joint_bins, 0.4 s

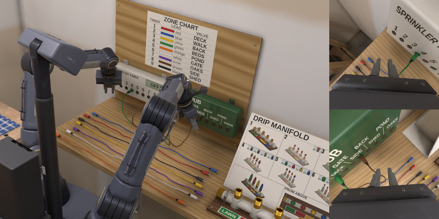R joints -24 24 -6 82 -40 69 66, 551 -194 143, 35 -25 -90, -61 -80 -1, 21. L joints -19 21 -9 83 -38 66 58, 549 259 140, 33 26 -91, 61 -79 0, 21. Torso joints 414. Base. Camera -672 -812 1026, 73 46 -52, 57 -82 7

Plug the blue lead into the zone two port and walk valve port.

135 121 109 145 123 126 171 48 126 130 112 146 120 127 188 48 128 128 128 128
